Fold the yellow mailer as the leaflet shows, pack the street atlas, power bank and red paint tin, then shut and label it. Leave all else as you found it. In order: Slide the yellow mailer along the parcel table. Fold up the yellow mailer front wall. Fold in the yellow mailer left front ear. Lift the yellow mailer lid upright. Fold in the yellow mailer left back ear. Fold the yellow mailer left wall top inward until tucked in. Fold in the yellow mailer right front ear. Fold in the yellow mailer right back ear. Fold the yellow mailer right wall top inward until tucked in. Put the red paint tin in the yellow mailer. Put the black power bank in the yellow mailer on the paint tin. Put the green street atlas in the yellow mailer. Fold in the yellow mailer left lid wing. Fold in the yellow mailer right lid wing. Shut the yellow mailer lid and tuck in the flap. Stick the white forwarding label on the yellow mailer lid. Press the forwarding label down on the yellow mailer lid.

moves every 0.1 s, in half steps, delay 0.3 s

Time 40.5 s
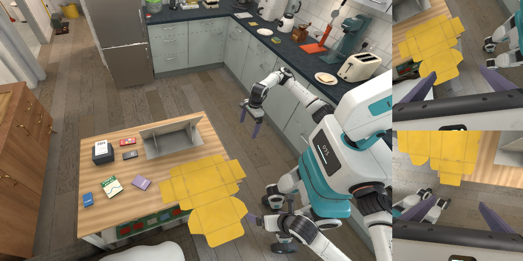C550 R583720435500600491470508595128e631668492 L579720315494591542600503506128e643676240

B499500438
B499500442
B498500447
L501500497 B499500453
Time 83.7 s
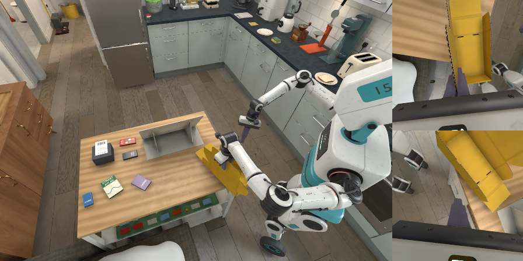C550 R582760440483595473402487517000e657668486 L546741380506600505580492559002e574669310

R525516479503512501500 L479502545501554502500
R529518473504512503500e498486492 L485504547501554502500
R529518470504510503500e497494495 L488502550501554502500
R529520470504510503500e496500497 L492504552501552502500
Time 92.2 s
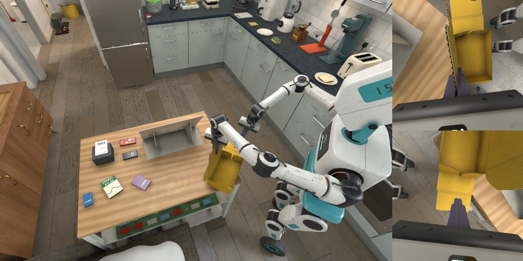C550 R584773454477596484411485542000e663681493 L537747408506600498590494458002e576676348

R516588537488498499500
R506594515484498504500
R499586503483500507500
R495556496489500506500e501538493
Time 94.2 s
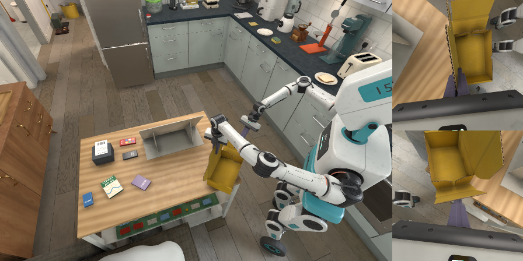C550 R580768444464585462432504574000e669685497 L537747408506600499590494458002e576676348

R474492448494532489500
R483498468499520494500
R493500490
hold
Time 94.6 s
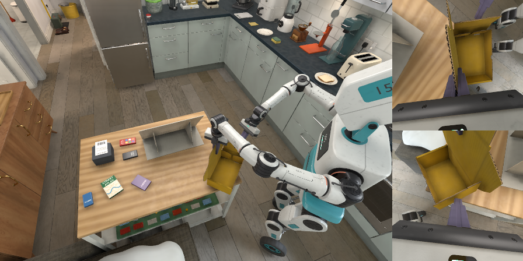C550 R573763431460585467453512588000e661678491 L537747408506600499590494458002e576676348

R498502501497500499500
hold
hold
hold
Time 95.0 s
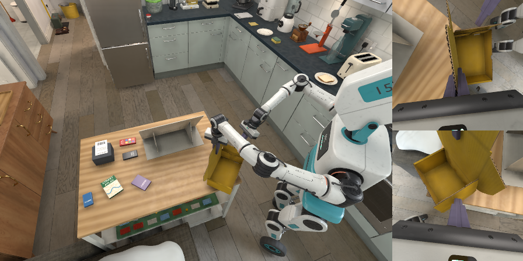C550 R572763428460586469459513590000e657675487 L537747408506600499590494458002e576676348

hold
R500510504491510496540
R502518508479522491540
R504520512474526489540
R503520510475524491540
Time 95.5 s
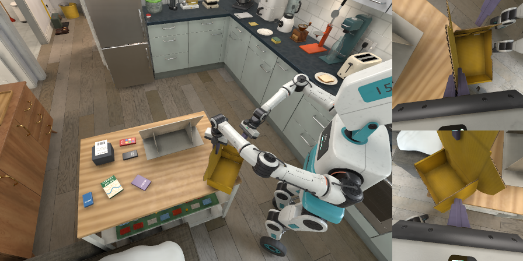C550 R572763428460586468460515590000e657675487 L537747408506600499590494458002e576676348

R505518509475524491540
R505518509474524489528
R503518510475524491500
R501518511476526490500
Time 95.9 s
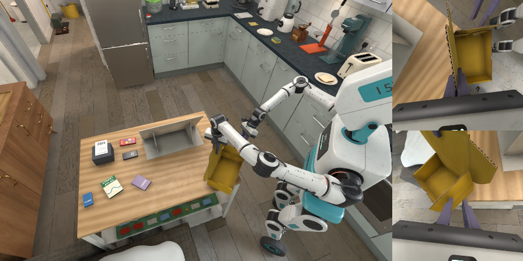C550 R574767430459582460479534592038e661681491 L537747408506600498590494458002e576676348

R503518510476526490500
R503518510476524490500
R501516506479520491500
R497514504483516493500
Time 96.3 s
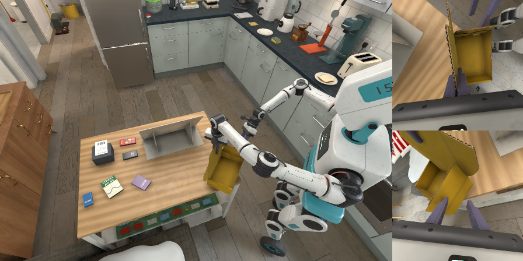C550 R575770432456577453499552585055e665688494 L537747408506600498590494458002e576676348

R494512494489510497500
R489512483
R480514463499500498500
R473516446501500497500e452488469
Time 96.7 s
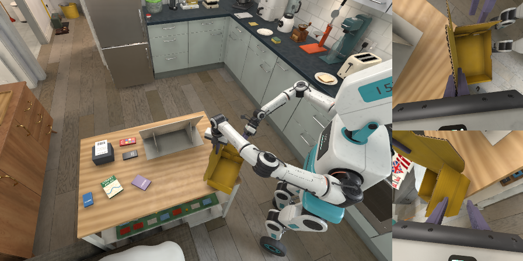C550 R576773433453572448514564576055e669693496 L537747408506600498590494458002e576676348

R473518446509504495500
R477514453517504493500
R484518470524506489500
R492522489530510484500e431422424
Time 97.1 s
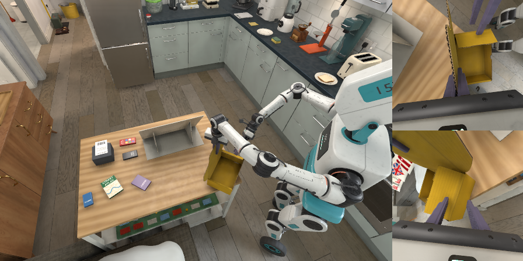C550 R572775425453572449516564576054e663693492 L537747408506600498590494457002e576677348

R493522499533510485500e442438422
R494526501534510484500e451466426
R493528504534510484500e459488433
R495530503533510485500e464506438
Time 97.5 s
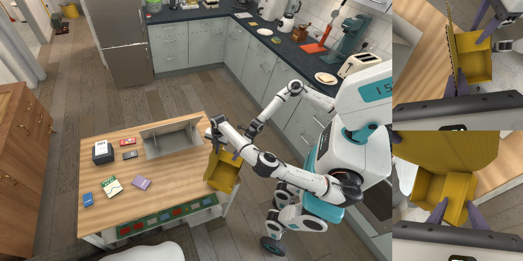C550 R569778420458584466525547585055e648679479 L537747408506600498590494457002e576677348

R495528503533510485500e470520444
R497528504533510485500e470536445
R498522505527508487500e478534455
R499516507520506491500e487532471
